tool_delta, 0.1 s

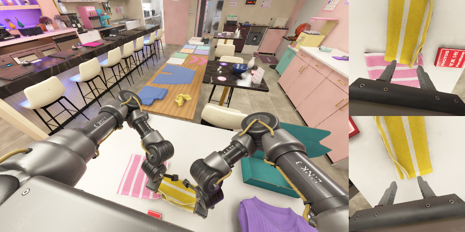R 117 675 95, 0 100 0, 40 0 92, 55. L -79 671 178, 1 100 0, -39 0 -92, 54. Base. Head 15 45. Camera 754, 0 71 71, 100 0 0

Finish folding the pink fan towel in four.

R500499493500500500500 L499500493500500500500 B500500500
